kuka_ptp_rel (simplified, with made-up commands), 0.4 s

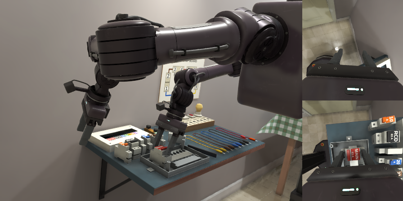R joints 72 13 -99 94 -57 -15 -106, 389 102 71, 1 34 -94, 100 0 1, 57. L joints 26 79 -33 114 -75 -27 5, 446 406 157, 30 14 -94, 90 -36 23, 63. Torso joints 793. Base. Camera -228 790 458, 70 -68 -22, -67 -73 12

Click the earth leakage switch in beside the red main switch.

R: PTP_REL {A1 0.42, A2 0.12, A3 0.38, A4 0.51, A5 -0.57, A6 0.16, A7 0.51}
L: PTP_REL {A1 -0.04, A2 0.06, A3 -0.01, A4 0.06, A5 0.06, A6 0.01, A7 0.02}
